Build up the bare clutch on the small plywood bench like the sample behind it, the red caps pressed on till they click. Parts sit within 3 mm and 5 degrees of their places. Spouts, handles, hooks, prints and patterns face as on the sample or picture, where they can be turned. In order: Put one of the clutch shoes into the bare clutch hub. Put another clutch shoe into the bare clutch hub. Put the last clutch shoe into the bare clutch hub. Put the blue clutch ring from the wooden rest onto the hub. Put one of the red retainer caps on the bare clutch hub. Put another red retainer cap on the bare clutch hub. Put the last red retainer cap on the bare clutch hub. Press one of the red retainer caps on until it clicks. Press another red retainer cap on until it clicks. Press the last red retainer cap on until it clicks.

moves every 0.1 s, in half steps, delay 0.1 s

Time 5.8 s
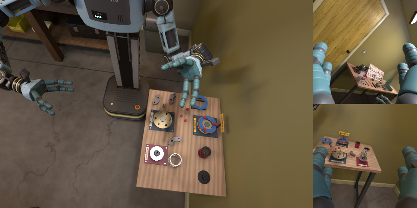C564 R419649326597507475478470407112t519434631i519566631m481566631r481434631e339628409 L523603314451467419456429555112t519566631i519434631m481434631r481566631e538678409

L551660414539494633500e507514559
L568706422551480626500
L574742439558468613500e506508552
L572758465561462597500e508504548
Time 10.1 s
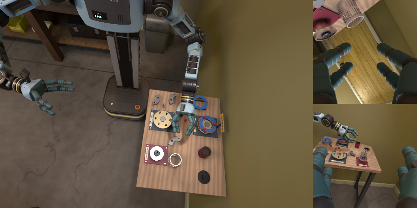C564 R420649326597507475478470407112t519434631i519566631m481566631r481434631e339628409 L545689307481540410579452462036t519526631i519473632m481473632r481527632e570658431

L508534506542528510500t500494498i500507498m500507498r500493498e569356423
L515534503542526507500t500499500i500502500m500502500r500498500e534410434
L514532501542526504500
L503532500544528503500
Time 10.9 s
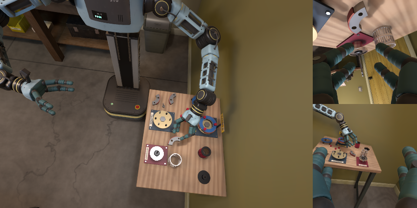C564 R420649326597507475478470407112t519434631i519566631m481566631r481434631e339628409 L545703307456573448563483424032t519524631i519476631m481476631r481524631e573648412

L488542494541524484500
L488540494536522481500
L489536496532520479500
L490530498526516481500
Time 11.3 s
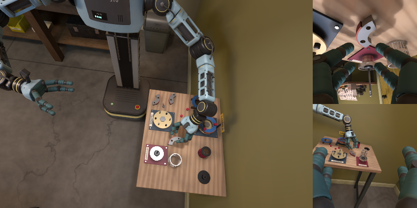C564 R420649326597507475478470407112t519434631i519566631m481566631r481434631e339628409 L543709307457584468552494415032t519524631i519476631m481476631r481524631e567651402

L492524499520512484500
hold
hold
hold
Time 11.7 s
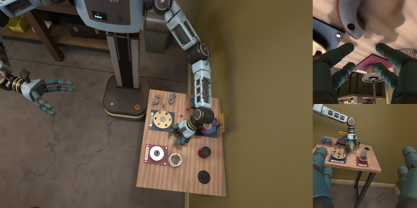C564 R420649326597507475478470407112t519434631i519566631m481566631r481434631e339628409 L542714306462591481546500411032t519524631i519476631m481476631r481524631e561651393

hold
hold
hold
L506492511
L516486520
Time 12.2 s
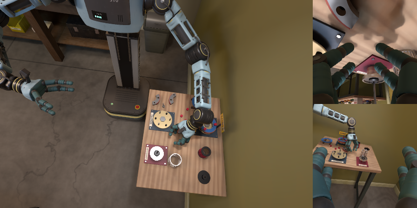C564 R420649326597507475478470407112t519434631i519566631m481566631r481434631e339628409 L542714307463591481546500411032t519524631i519476631m481476631r481524631e561651393

L532484539
R501498504 L545486556
L556492565
L556500565
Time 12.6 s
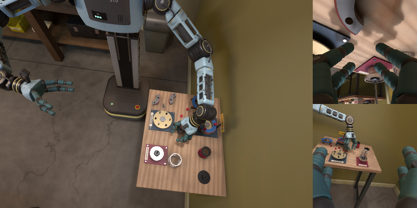C564 R420649326597507475478470407112t519434631i519566631m481566631r481434631e339628409 L548711312463591480546500411032t519524631i519476631m481476631r481524631e567649401

L545508556
L530514543
L516512526
hold
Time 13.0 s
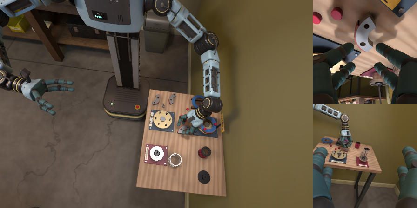C564 R420649326597507475478470407112t519434631i519566631m481566631r481434631e339628409 L555713321463591480546500411032t519524631i519476631m481476631r481524631e572646407

hold
hold
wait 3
L497498503
hold
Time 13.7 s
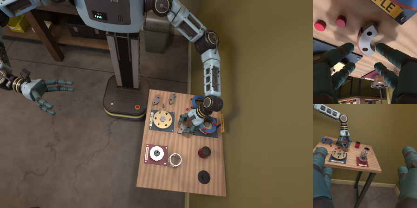C564 R420649326597507475478470407112t519434631i519566631m481566631r481434631e339628409 L555714322463591480546500411032t519524631i519476631m481476631r481524631e572646407

hold
hold
L490506500
L485514497
L481522495
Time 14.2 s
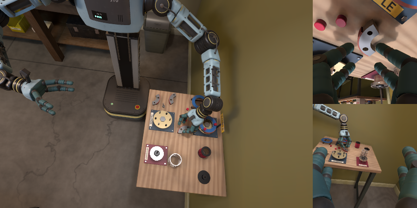C564 R420649326597507475478470407112t519434631i519566631m481566631r481434631e339628409 L554714322463591481546500411032t519524631i519476631m481476631r481524631e572647407

L482526497
L489524499
L493518501500498500500
hold
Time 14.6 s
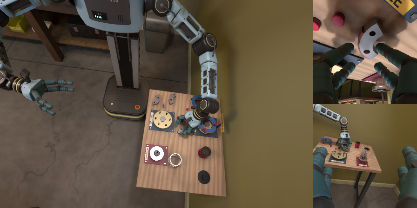C564 R420649326597507475478470407112t519434631i519566631m481566631r481434631e339628409 L552718321463591481546500411032t519524631i519476631m481476631r481524631e570649406

hold
L498500501
hold
hold
hold
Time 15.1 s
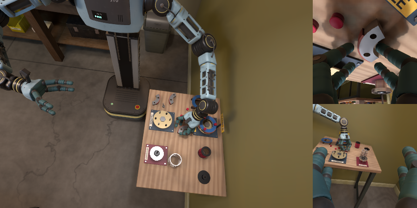C564 R420649326597507475478470407112t519434631i519566631m481566631r481434631e339628409 L552719321463591481547500412032t519524631i519476631m481476631r481524631e569650406

Lt500488500i500513500m500513500r500487500
hold
Lt500495499i500505499m500505499r500495499
Lt500495497i500511495m500508496r500492496
Lt500486493i500524488m500518490r500482490
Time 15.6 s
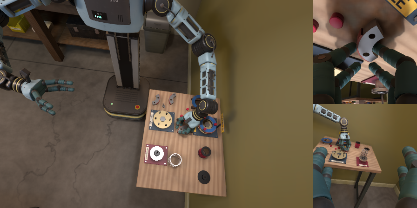C564 R420649326597507475478470407112t519434631i519566631m481566631r481434631e339628409 L552719321463591480547500412021t519518632i519481632m481485631r481515631e570650406

Lt500479489i500533481m500528483r500472483
L500490503m500523486r500477486
L500478503500498500500t500477489i500534481m500521488r500480488
L495460504500492500500m500520488
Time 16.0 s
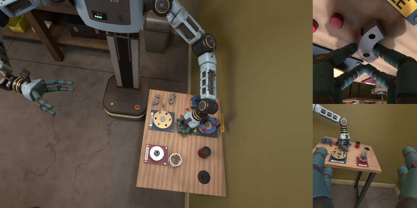C564 R420649326597507475478470407112t519434631i519566631m481566631r481434631e339628409 L552718321463591480547500412018t519516630i519483631m481495626r481505626e570649406

L488438507500482500500t500478490
L472424513500472500500
L445418524500462500500e539442535
L417428534498456501500
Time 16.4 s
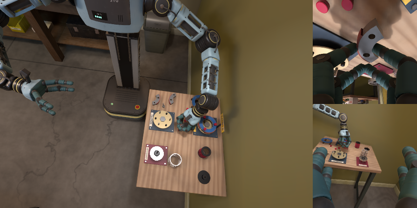C564 R420649326597507475478470407112t519434631i519566631m481566631r481434631e339628409 L548708322466591475558500419018t519516630i519483631m481495626r481505626e575643410

L393446543498452501500
L381468548500452503500
L380486549500454503500
L390498546500458503500
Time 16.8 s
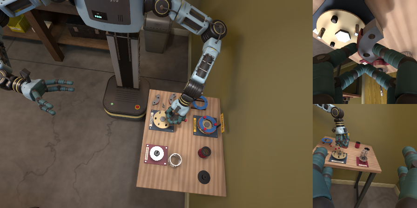C564 R420649326597507475478470407112t519434631i519566631m481566631r481434631e339628409 L533702327473591468576499435018t519516630i519483631m481495626r481505626e578637414

L404506540500462503500
L426510532501468502500
L446512523501476502500
L466510515
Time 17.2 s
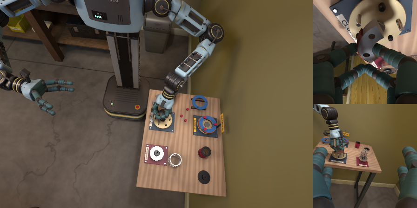C564 R420649326597507475478470407112t519434631i519566631m481566631r481434631e339628409 L518703333480591463588500453018t519516630i519483631m481495626r481505626e576643413

hold
hold
L498498504498498501500
L500498503
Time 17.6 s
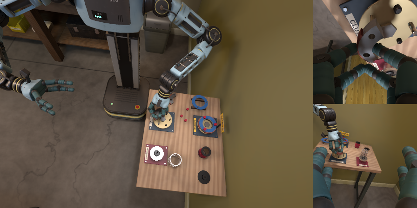C564 R420649326597507475478470407112t519434631i519566631m481566631r481434631e339628409 L515704334481591462590500456018t519516630i519483631m481495626r481505626e575644413

hold
L501498502500500500500
hold
L503502500501502502500i500535480
L502506499503504503500
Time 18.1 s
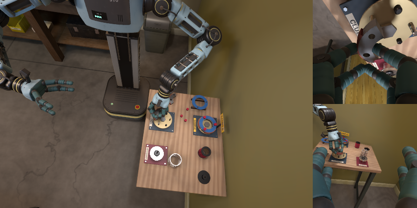C564 R420649326597507475478470407112t519434631i519566631m481566631r481434631e339628409 L515704334481590462590501456018t519516630i519483631m481495626r481505626e575644413

L502508499503504503500
L502508499
L501506502
L500508503
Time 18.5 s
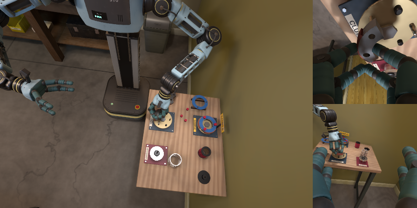C564 R420649326597507475478470407112t519434631i519566631m481566631r481434631e339628409 L516706333479591463589502454018t519516630i519483631m481495626r481505626e575645413

L500510503
L500512503
L500512503
L500512503
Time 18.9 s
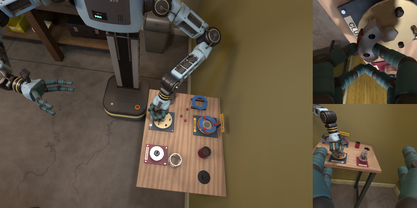C564 R420649326597507475478470407112t519434631i519566631m481566631r481434631e339628409 L516708333479591463589502454018t519516630i519483631m481495626r481505626e575646413

L500510503
L500510503
L500510503
L500512503
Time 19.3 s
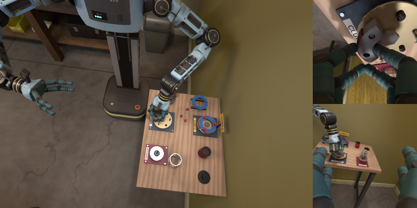C564 R420649326597507475478470407112t519434631i519566631m481566631r481434631e339628409 L516710333479591463589502454018t519516630i519483631m481495626r481505626e574646413

L501512502
L501512502
hold
hold
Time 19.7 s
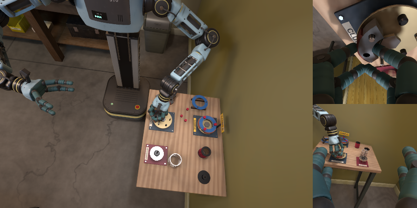C564 R420649326597507475478470407112t519434631i519566631m481566631r481434631e339628409 L516712333479591463589503454018t519516630i519483631m481495626r481505626e574647413

L500500503
hold
hold
Lt500485494i500526487m500514492r500485492
Lt500495499i500508498m500504498r500496498
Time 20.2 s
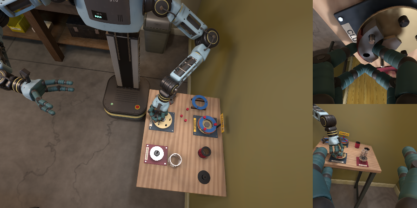C564 R420649326597507475478470407112t519434631i519566631m481566631r481434631e339628409 L516713334479591463589502454018t519516630i519483631m481495626r481505627e574648413

L501496502t500501500i500499500m500499500r500501500
L501492502t500503500i500497500m500497500r500503500
L501484502t500503500m500497500r500503500
L502474506500502500500
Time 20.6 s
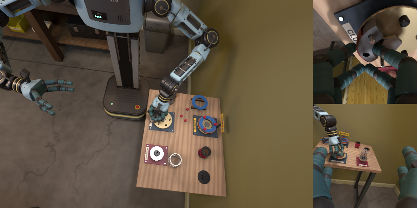C564 R420649326597507475478470407112t519434631i519566631m481566631r481434631e339628409 L516712333478591464589503454022t519517630i519480631m481493627r481508627e574648413

L503466523500506500500t500502500m500499500
L507462543500510500500t500500501m500494501r500505501
L514466574500516500500t500501501m500491503r500508503
L518474599499520498500m500490503r500509503
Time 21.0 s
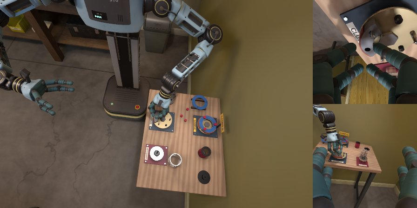C564 R420649326597507475478470407112t519434631i519566631m481566631r481434631e339628409 L516707337477590464587502451025t519520631i519479631m481489627r481511627e576643414

L519488616499524498500t500501500m500492503r500508503
L516502621502526499500r500506502
L509520603502524499500m500497501
L502534581502520499500
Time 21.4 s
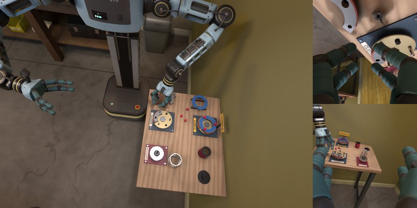C564 R420649326597507475478470407112t519434631i519566631m481566631r481434631e339628409 L519706357474590466579501439026t519521631i519479631m481480631r481520631e583618420

L496542549500516500500
L493542526500512500500i500499500m500499500
L493530511500508500500
hold
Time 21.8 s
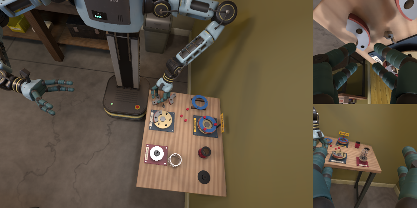C564 R420649326597507475478470407112t519434631i519566631m481566631r481434631e339628409 L519712363471591469575501433026t519521631i519479631m481479631r481521631e583619420

hold
hold
hold
L494506492t500503500i500498500m500497500r500503500
L487516484
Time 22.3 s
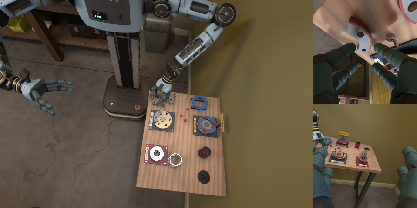C564 R420649326597507475478470407112t519434631i519566631m481566631r481434631e339628409 L518713363471591469574500433027t519521631i519478631m481479631r481521631e583620420

L485524481i500498500r500503500
L485530484
L490528490
L493522495
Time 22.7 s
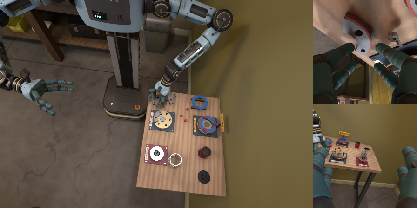C564 R420649326597507475478470407112t519434631i519566631m481566631r481434631e339628409 L516717360471591469574501433031t519524631i519476631m481476631r481524631e581630421

L497512500
hold
hold
hold
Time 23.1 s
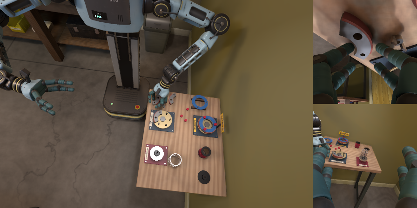C564 R420649326597507475478470407112t519434631i519566631m481566631r481434631e339628409 L516719359471591469574501433032t519524631i519476631m481476631r481524631e581632421

L498500501500502500500t500494500i500506500m500505500r500494500
Lt500488500i500512500m500511500r500488500
Lt500488500i500512500m500511500r500488500
L500498503t500499499i500504499m500503499r500497499
Lt500492495i500516492m500511494r500488494
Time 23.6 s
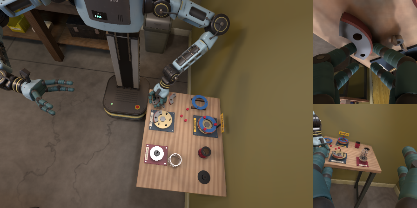C564 R420649326597507475478470407112t519434631i519566631m481566631r481434631e339628409 L515719359471591469574501432020t519517632i519481632m481484631r481516631e581632421

Lt500484491i500529484m500522488r500478487
Lt500478489i500533481m500527484r500473484
L501488502500498500500t500479490i500531482m500519489r500481488
L501478502500494500500t500478490i500533482m500519489r500481489
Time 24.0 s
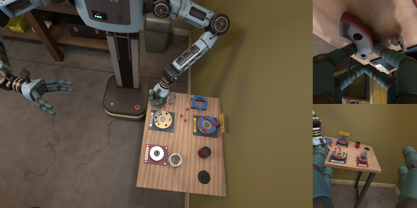C564 R420649326597507475478470407112t519434631i519566631m481566631r481434631e339628409 L515719359471591469574501432018t519517630i519483631m481494626r481505626e581632421

L502466499500486500500i500533481
L505458496499478498500
L510450490499468498500
L518446480499460498500
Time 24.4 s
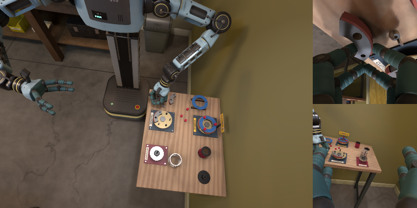C564 R420649326597507475478470407112t519434631i519566631m481566631r481434631e339628409 L516714358474591467579500439017t519517630i519483631m481494626r481505626e582627420

L523446471500454500500
L527450463500452500500
L531456456500452500500
L536464453500452500500
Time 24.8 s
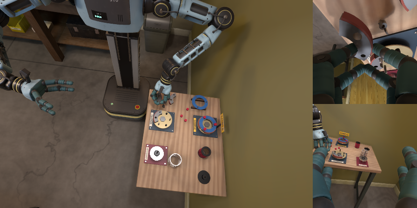C564 R420649326597507475478470407112t519434631i519566631m481566631r481434631e339628409 L520706353483591461592500460017t519517630i519483631m481494626r481505626e582624420

L538470448500452500500
L540476447500452500500
L540480447500450500500
L541486446499450498500
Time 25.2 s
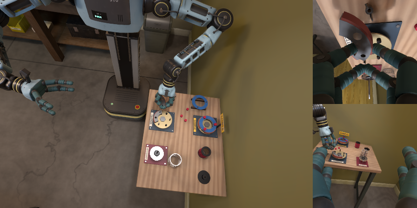C564 R420649326597507475478470407112t519434631i519566631m481566631r481434631e339628409 L526702345494591459599500486017t519517630i519483631m481494626r481505626e581629419

L540494447499452498500
L538502451499456498500
L531510459500460500500
L526514469499466498500
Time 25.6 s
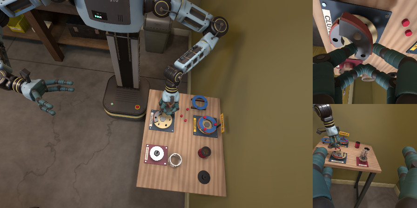C564 R420649326597507475478470407112t519434631i519566631m481566631r481434631e339628409 L533701337504591458599500510017t519517630i519483631m481494626r481505626e579636417

L515516480499474498500
L508516491499480498500
L503510497
hold
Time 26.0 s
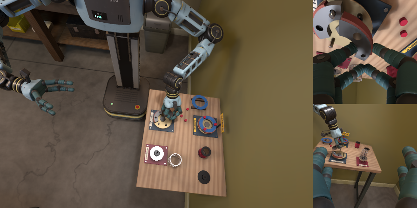C564 R420649326597507475478470407112t519434631i519566631m481566631r481434631e339628409 L536704332512591459596500526017t519517630i519483631m481494626r481505626e576643415

L501500502
hold
hold
L500498503501500502500
L501502502504502505500
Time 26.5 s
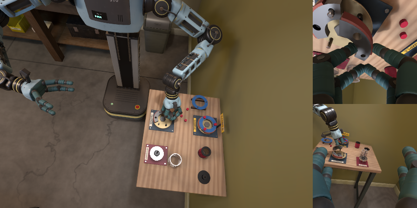C564 R420649326597507475478470407112t519434631i519566631m481566631r481434631e339628409 L536704332513591460596499529017t519517630i519483631m481494626r481505626e576644414

L504506502508504509500
L503508500508506509500
L501508502
L500508503
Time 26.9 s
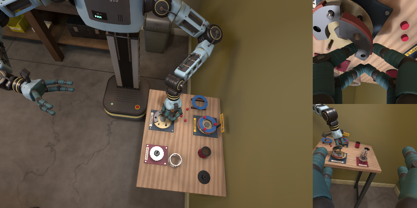C564 R420649326597507475478470407112t519434631i519566631m481566631r481434631e339628409 L537706332508592463596502527017t519517630i519483631m481494626r481505626e576643415

L500508503
L500510503
L500510503
L500510503
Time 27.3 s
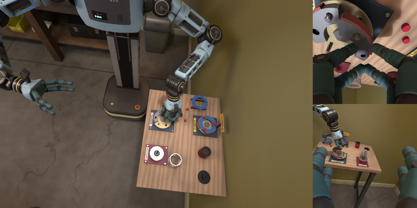C564 R420649326597507475478470407112t519434631i519566631m481566631r481434631e339628409 L537708332507593463596503526017t519517630i519483631m481494626r481505626e576644415

L500510503
L500512503
L500512503
L500510503
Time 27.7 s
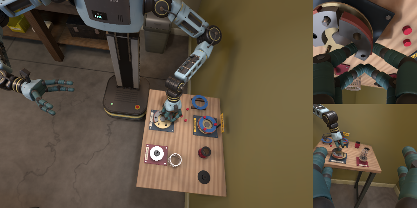C564 R420649326597507475478470407112t519434631i519566631m481566631r481434631e339628409 L537710332507593463596503526017t519517630i519483631m481494626r481505626e575645415

L500510503
L500510503
L500512503
hold
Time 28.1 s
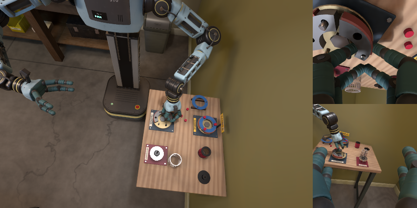C564 R420649326597507475478470407112t519434631i519566631m481566631r481434631e339628409 L537712332507593463596503526017t519517630i519483631m481494626r481505626e575646415

L500504503
hold
hold
Lt500480492r500482489
Lt500490496i500517493m500509495r500491495
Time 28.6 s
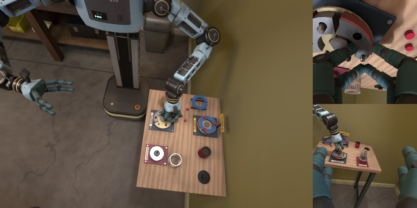C564 R420649326597507475478470407112t519434631i519566631m481566631r481434631e339628409 L537713332507593463596503526017t519517630i519483631m481494626r481505626e575646415

Lt500501500i500499500m500499500r500501500
L500496503t500502500i500497500m500498500r500502500
L498494501t500503500i500497500m500497500r500503500
L498486501
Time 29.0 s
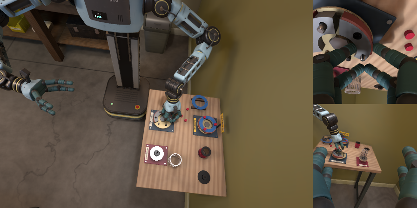C564 R420649326597507475478470407112t519434631i519566631m481566631r481434631e339628409 L537712332507593463596503526022t519519630i519481631m481492627r481507627e575646415

L498476504t500501500m500499500r500501500
L504470517499508498500
L505468535499516498500t500499500i500499500m500494502r500507502
L510474559497528500500t500500501m500491503r500510503
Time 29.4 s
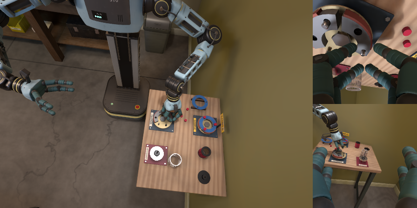C564 R420649326597507475478470407112t519434631i519566631m481566631r481434631e339628409 L537709334507592462597502523024t519520630i519480631m481490627r481509627e577642416

L511482576497538500500m500490504r500511504
L514490590497544500500t500501501i500499500m500492503r500508503
L511496596499546498500r500505502
L511500599499546498500t500501500m500497501
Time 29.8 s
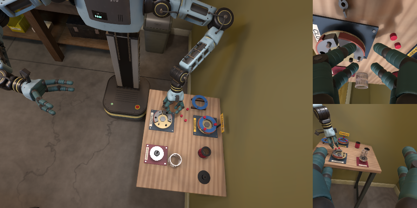C564 R420649326597507475478470407112t519434631i519566631m481566631r481434631e339628409 L539706346499591460600502501026t519521631i519479631m481480631r481519631e582618420

L512504601499546498500
L512508601499546498500r500501500
L513512598499544498500r500501500
L510518585498540501500
